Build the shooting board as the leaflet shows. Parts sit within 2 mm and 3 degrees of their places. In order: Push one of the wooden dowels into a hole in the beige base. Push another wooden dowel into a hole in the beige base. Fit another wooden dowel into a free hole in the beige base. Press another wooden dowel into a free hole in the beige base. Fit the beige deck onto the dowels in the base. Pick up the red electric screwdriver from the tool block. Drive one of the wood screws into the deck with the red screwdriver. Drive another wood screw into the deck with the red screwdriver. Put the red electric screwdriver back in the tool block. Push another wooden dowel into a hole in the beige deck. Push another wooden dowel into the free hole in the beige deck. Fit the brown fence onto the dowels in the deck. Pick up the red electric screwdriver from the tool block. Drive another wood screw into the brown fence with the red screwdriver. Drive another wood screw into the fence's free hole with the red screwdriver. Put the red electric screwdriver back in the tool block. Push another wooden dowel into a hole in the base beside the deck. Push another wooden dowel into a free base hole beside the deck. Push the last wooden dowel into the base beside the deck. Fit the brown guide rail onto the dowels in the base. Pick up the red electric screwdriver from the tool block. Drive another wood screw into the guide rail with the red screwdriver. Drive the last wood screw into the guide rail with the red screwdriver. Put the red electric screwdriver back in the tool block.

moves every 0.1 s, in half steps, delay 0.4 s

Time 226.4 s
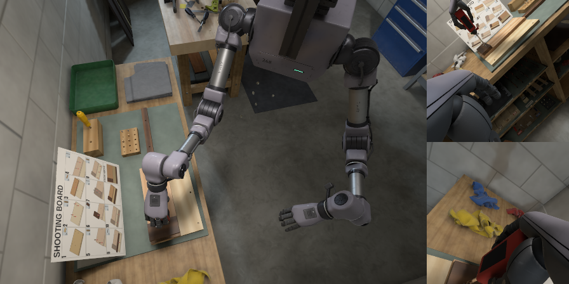C561 R464722299498600497499497400036t508523623i523572625m505575626r487575622l468568610e505691392 L589737301500600500600500507088t515505624i525402626m505402625r485401622l462406607e652705366

R505528508
hold
hold
R503528509
hold
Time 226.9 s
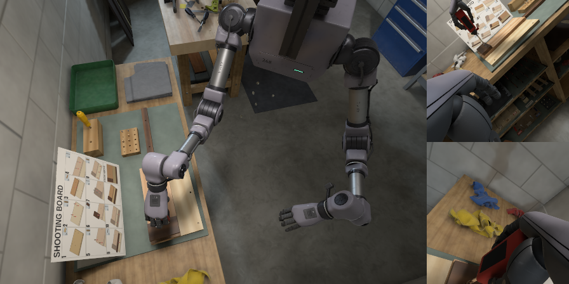C561 R464722299498600497499497400036t508523623i523572625m505575626r487575622l468568610e505691392 L589737301500600500600500507088t515505624i525402626m505402625r485401622l462406607e652705366

R505528508
R505528508
hold
R503528509
hold
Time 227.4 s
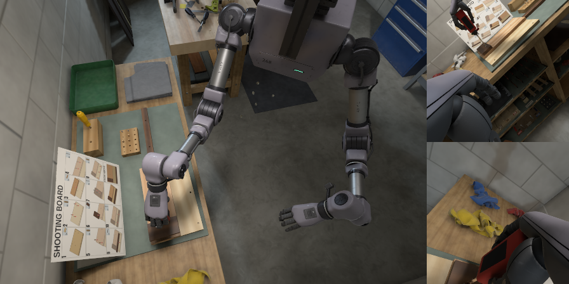C561 R464723300498600497499497400036t508523623i523572625m505575626r487575622l468568610e505691392 L589737301500600500600500507088t515505624i525402626m505402625r485401622l462406607e652705366

R503528509
R505528508
R505528508
hold
R503530509
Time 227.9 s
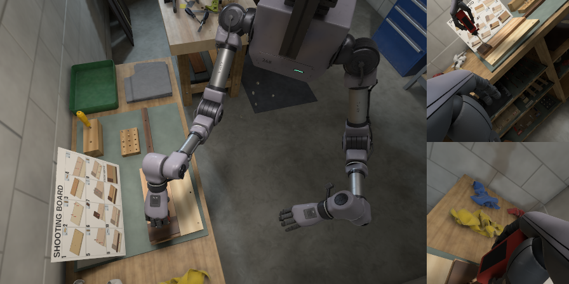C561 R464723300498600497499497400036t508523623i523572625m505575626r487575622l468568610e505691392 L589737301500600500600500507088t515505624i525402626m505402625r485401622l462406607e652705366

hold
hold
R503530509
hold
R503530509
